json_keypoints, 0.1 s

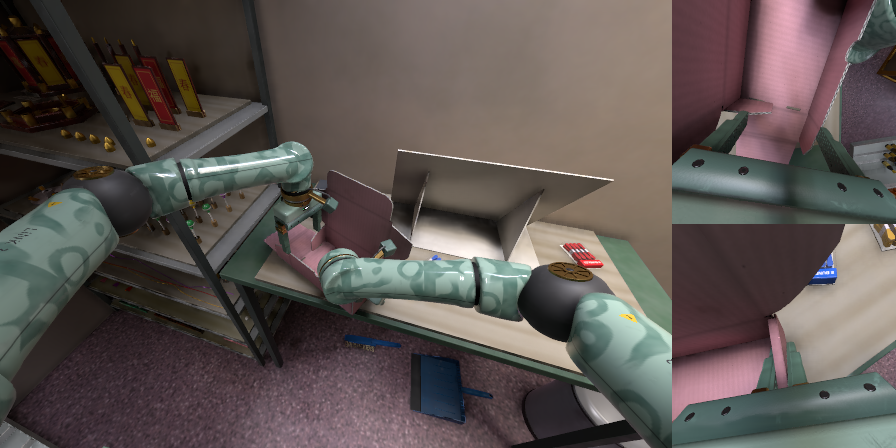R 510 -17 34, 53 -32 -79, -51 -86 1, 9. L 574 182 87, -3 0 -100, -87 50 3, 96. Base. Head 11 43. Camera 159 15 546, 72 14 -69, 19 -98 0
{"right": {"points": [446.2, 21.6, 127.8, 517.3, -4.2, 33.5, 502.3, -29.5, 33.7]}, "left": {"points": [577.6, 182.0, 206.8, 523.8, 211.3, 88.4, 624.3, 153.5, 85.2]}, "base": [0.0, 0.0, 0.000], "head": [0.188, 0.756]}

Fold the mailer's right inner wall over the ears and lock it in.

{"right": {"points": [445.2, 23.1, 123.8, 515.2, -8.2, 30.9, 505.0, -25.4, 31.2]}, "left": {"points": [569.4, 183.6, 224.2, 535.5, 202.9, 104.5, 600.7, 163.9, 103.9]}}
